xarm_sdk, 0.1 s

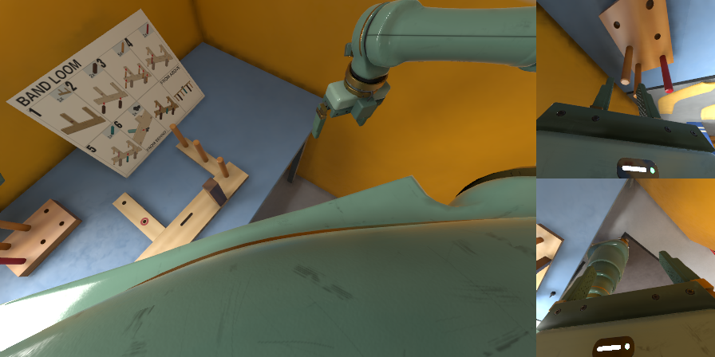R 349 -258 231, -2 0 -100, 1 -100 0, 110. L 405 609 159, 0 43 -90, -100 0 0, 40. Base. Camera 110 4 629, 37 -13 -92, -30 -95 2
right.set_servo_cartesian([349.4, -257.6, 231.0, 179.8, 0.9, 0.6])
right.set_gripper_position(850)
left.set_servo_cartesian([405.3, 609.1, 159.3, -179.8, 25.4, -90.0])
left.set_gripper_position(307)
base.move(0.0, 0.0, 0.0)

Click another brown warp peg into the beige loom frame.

right.set_servo_cartesian([349.4, -257.6, 231.1, 179.8, 0.9, 0.6])
left.set_servo_cartesian([405.5, 612.6, 153.2, -179.8, 25.4, -90.0])
